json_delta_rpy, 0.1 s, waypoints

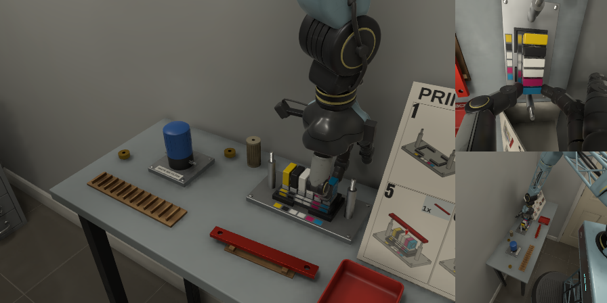R 549 -483 78, 13 -2 -99, 98 -13 13, 27, tips 0 -25 175, 30 107 171, 0 26 177, -30 95 176. Camera -22 -605 536, 71 42 -56, 47 -88 -6

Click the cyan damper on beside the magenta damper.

{"arm": {"position": {"x": 0.3, "y": -0.5, "z": -1.5}, "rotation": {"roll": 0.0, "pitch": -0.1, "yaw": 0.0}, "grip": 0.20, "thumb": {"thumb_x": 0.0, "thumb_y": -1.1, "thumb_z": 0.0}, "index": {"index_x": 0.0, "index_y": 0.2, "index_z": -0.1}, "middle": {"middle_x": 0.0, "middle_y": 0.9, "middle_z": 0.6}, "ring": {"ring_x": 0.0, "ring_y": -0.1, "ring_z": 0.1}}}
